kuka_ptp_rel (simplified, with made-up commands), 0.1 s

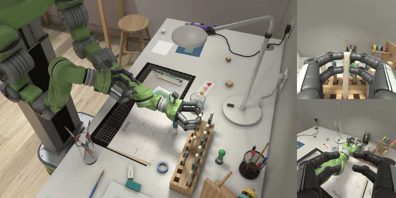R joints 3 -24 90 87 68 -114 112, 546 -98 315, 77 46 -45, 52 -86 1, 27, tips 18 -21 130, 18 21 131, -18 21 131, -18 -21 131. L joints -26 15 68 11 99 29 -23, 801 -37 178, 100 -3 -7, -3 -100 1, 9, tips 18 13 129, 18 -12 129, -18 -13 129, -18 13 130. Torso joints 518. Base. Camera 889 -673 973, -30 61 -73, 91 41 -4

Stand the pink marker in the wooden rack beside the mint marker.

R: GRIP(26.4)
L: PTP_REL {A1 -0.05, A2 -0.10, A3 -1.12, A4 0.82, A5 -0.86, A6 -0.07, A7 0.99}
L: GRIP(0.0)
